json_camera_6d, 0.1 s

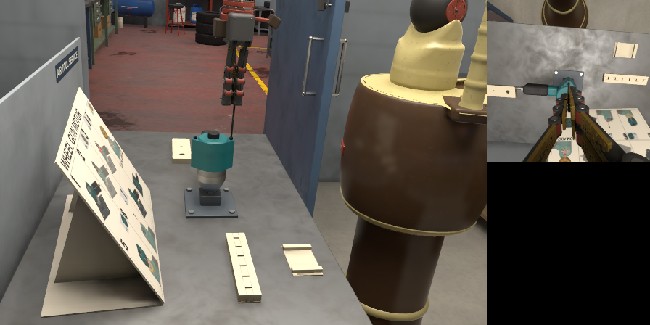R -27 -145 1014, -8 92 38, 26 39 -88, 3. Base. Camera 527, 8 -92 -39
{"arm": {"position": [-0.027, -0.145, 1.014], "rotation": [0.962, -0.027, 0.272, 0.261, 0.391, -0.883], "gripper": 0.003}, "base": [0.000, 0.000, 0.000]}

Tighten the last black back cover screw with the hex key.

{"arm": {"position": [-0.027, -0.146, 1.017], "rotation": [0.970, 0.162, -0.182, -0.230, 0.360, -0.904], "gripper": 0.000}, "base": [0.000, 0.000, 0.000]}
